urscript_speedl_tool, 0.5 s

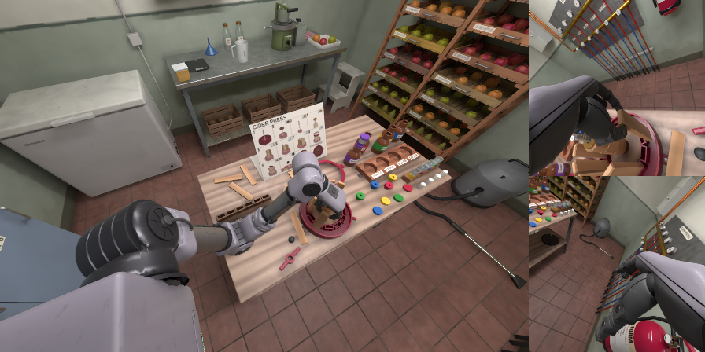R 427 287 -374, 0 100 0, 91 0 42, 96, tips 15 -12 123, 26 105 124, 5 106 125, -16 106 122, -40 102 103. L 218 579 258, 7 100 3, -89 5 45, 14, tips 14 -26 124, 22 -65 126, 5 -45 63, -12 -43 56, -28 -40 51. Base. Head 65 54. Camera 789, 0 81 58, 100 0 0

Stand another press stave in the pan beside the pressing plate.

speedl(in_tool([0.000, 0.000, 0.000, 0.00, 0.00, 0.00]), a=5) # right
rq_move(0) # right
set_thumb([0.000, 0.000, 0.000]) # right
set_index([0.000, 0.000, 0.000]) # right
set_middle([0.000, 0.000, 0.000]) # right
set_ring([0.000, 0.000, 0.000]) # right
set_little([0.000, 0.000, 0.000]) # right
speedl(in_tool([-0.061, -0.019, 0.020, -0.01, 0.03, -0.04]), a=5) # left
rq_move(254) # left
set_thumb([0.000, 0.000, 0.000]) # left
set_index([0.000, 0.000, 0.000]) # left
set_middle([0.000, 0.000, 0.000]) # left
set_ring([0.000, 0.000, 0.000]) # left
set_little([0.000, 0.000, 0.000]) # left
set_base([0.000, 0.000, 0.000])
set_head([0.00, 0.00])
